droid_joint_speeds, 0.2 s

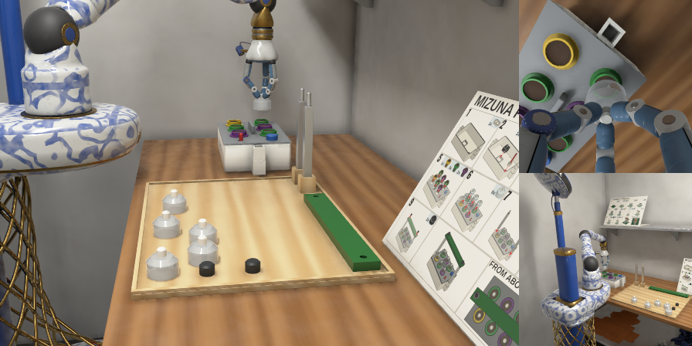R joints -55 57 -48 71 42 70 -1, 557 286 167, -1 0 -100, 99 12 -1, 10, tips 0 -13 145, 12 7 145, -11 6 145. Torso joints 585. Base. Camera 315 -1283 394, 14 95 -28, 99 -15 0

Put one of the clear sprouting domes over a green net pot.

[0.00, 0.00, 0.00, 0.01, 0.00, -0.01, -0.01, 1.00, 0.000, 0.000, 0.000, 0.000, 0.000, 0.000, 0.000, 0.000, 0.000, 0.000, 0.000, 0.000, 0.00]
